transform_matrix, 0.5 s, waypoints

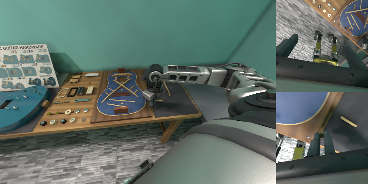R 345 -277 58, -3 -4 -100, 25 -97 3, 11. L 458 159 497, 0 0 -100, 0 -100 0, 110. Base. Head -31 46. Camera 109 -41 492, 59 -35 -72, -51 -86 0
right matrix: 0.969 0.247 -0.026 0.345 0.246 -0.969 -0.036 -0.277 -0.034 0.028 -0.999 0.058; gripper: 0.011
left matrix: 1.000 0.000 0.001 0.458 0.000 -1.000 0.001 0.159 0.001 -0.001 -1.000 0.497; gripper: 0.110
base: 0.000 0.000 0.000
head: -0.539 0.810

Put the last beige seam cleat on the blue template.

right matrix: 0.944 0.325 -0.062 0.432 0.317 -0.942 -0.112 -0.171 -0.094 0.086 -0.992 0.061; gripper: 0.000
left matrix: 1.000 0.000 0.001 0.458 0.000 -1.000 0.000 0.159 0.001 0.000 -1.000 0.497
head: -0.537 0.808
